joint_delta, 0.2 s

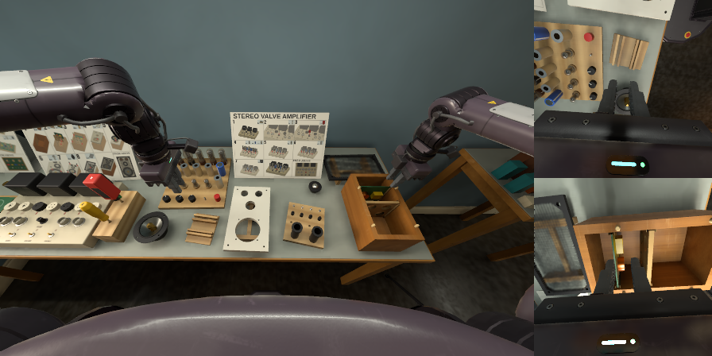R joints 111 61 -124 79 -76 13 17, 509 -445 1007, 0 0 -100, -100 -1 0, 23. L joints 134 53 -131 118 -75 21 59, 427 254 1093, 0 0 -100, -100 0 0, 18. Torso joints 805. Base. Head 0 52. Camera 131 -1 1509, 61 0 -79, 0 -100 0

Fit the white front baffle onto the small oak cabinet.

R493489525582499481597503 L526527464490492496455500 B500500500 E499500
